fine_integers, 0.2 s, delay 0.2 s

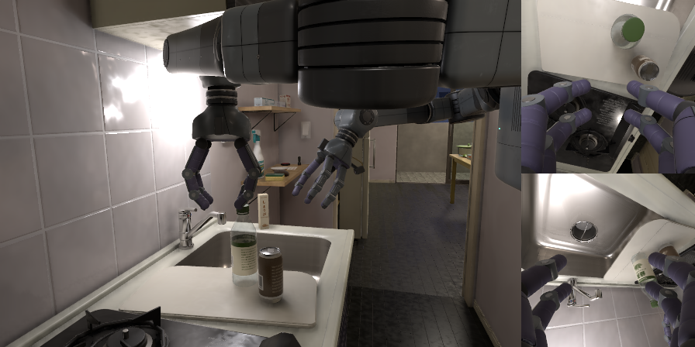R 524 -195 167, 45 41 -79, -51 85 15, 107, tips 22 -64 176, 22 63 176, -22 63 176, -22 -63 176. L 634 126 226, 0 6 -100, -95 -30 -2, 47, tips 22 33 176, 22 -32 175, -22 -32 175, -22 33 175. Camera 352 718 376, 32 -93 -15, -95 -32 -3
52366,-19526,16684,-6165,24555,4045,10739,2211,-6360,17622,2211,6299,17642,-2211,6298,17642,-2211,-6298,17642,63389,12640,22635,-24953,18235,547,4650,2211,3328,17606,2211,-3242,17542,-2211,-3243,17542,-2211,3260,17541

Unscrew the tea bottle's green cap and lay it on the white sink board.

52963,-19774,15151,-7586,22175,4913,10776,2211,-6356,17640,2211,6337,17639,-2211,6337,17639,-2211,-6337,17639,63590,9705,22515,-22381,21197,642,4742,2211,3327,17615,2211,-3384,17575,-2211,-3384,17575,-2211,3408,17573
